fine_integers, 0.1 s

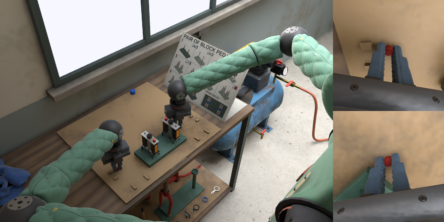R 758 -250 28, -1 0 -100, -56 -83 1, 12. L 784 95 27, 0 0 -100, -32 -95 0, 12. Camera 86 550 1050, 51 -55 -66, -74 -67 -1
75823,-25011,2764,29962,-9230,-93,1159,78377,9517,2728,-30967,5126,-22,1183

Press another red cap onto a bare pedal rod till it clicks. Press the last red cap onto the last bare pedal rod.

75827,-25013,2762,29957,-9227,-77,41,78386,9523,2719,-30977,5127,-38,0
